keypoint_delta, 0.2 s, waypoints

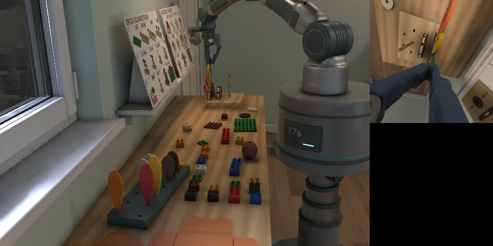R 113 359 2043, 3 98 17, -98 -1 21, 5. Base. Camera 569, -1 31 95, 100 4 0

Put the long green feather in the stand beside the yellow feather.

R500506501495499500504499499
